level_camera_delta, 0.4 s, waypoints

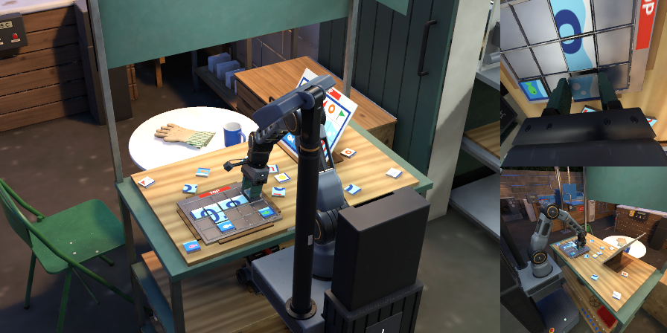R -5 1350 1807, -18 98 -10, -47 1 88, 45. Base. Camera 1419, 0 57 82, 100 1 0

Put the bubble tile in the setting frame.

R500517502500500500491 B500500500
